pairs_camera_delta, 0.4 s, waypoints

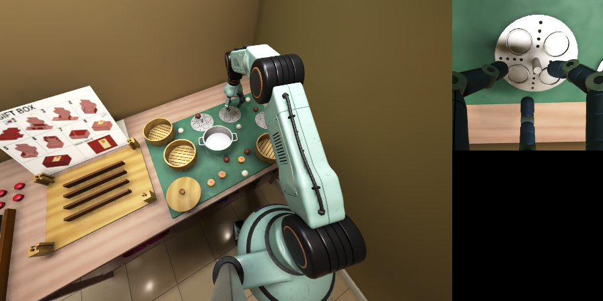R 36 -257 856, 0 48 88, -100 -5 2, 51, tips 0 -33 146, 29 17 146, -29 17 146. Base. Camera 704, 0 -49 -87

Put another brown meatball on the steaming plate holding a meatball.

position x=+147 y=-18 z=+19 rotation rx=-0.1 ry=-0.8 rz=-1.5 grip=+1 index index_x=+1 index_y=+0 index_z=+0 middle middle_x=-1 middle_y=+0 middle_z=+0 | base forward=+0 left=+0 turn_left=+0.0
